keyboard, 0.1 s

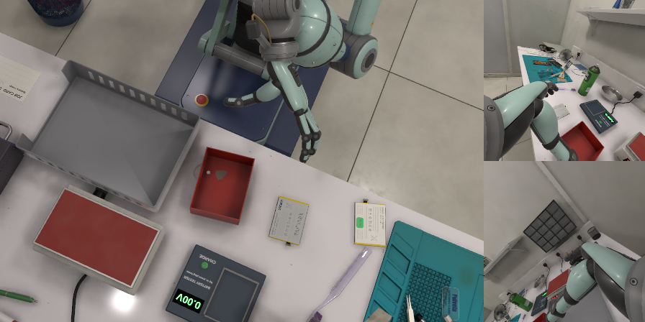R -322 720 510, 71 25 -66, -68 5 -73, 96, tips 15 -12 123, 21 106 124, 4 106 125, -13 107 122. L 90 837 317, -48 67 -57, -81 -8 58, 96, tips 15 36 107, 21 -130 107, 4 -131 108, -13 -131 105. Camera 1010, 6 95 30, 100 -6 0

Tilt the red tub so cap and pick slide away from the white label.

L> a12 f10 s3 i1 q3 l1
